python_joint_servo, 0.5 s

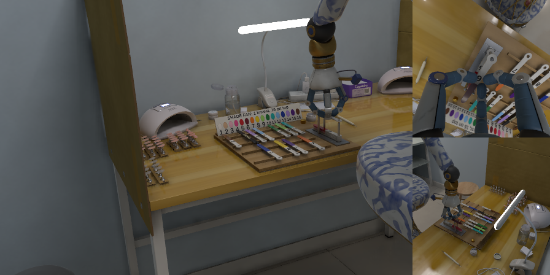R joints -16 29 -6 114 -5 38 -80, 470 60 76, 1 -10 -99, -9 99 -10, 11, tips 0 -16 133, 10 7 132, -11 7 132. Torso joints 473. Base. Camera -647 690 477, 92 -22 -33, -26 -96 -8
arm.servo_j([-0.284, 0.499, -0.096, 1.997, -0.087, 0.662, -1.396])
arm.gripper.move(0.011)
arm.move_thumb(0.000, -0.016, 0.133)
arm.move_index(0.010, 0.007, 0.132)
arm.move_middle(-0.011, 0.007, 0.132)
torso.move(0.473)
base.move(0.000, 0.000, 0.000)

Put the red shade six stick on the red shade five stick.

arm.servo_j([-0.283, 0.517, -0.095, 2.001, -0.089, 0.639, -1.392])
arm.gripper.move(0.008)
arm.move_thumb(0.000, -0.014, 0.132)
arm.move_index(0.009, 0.005, 0.132)
arm.move_middle(-0.010, 0.005, 0.132)
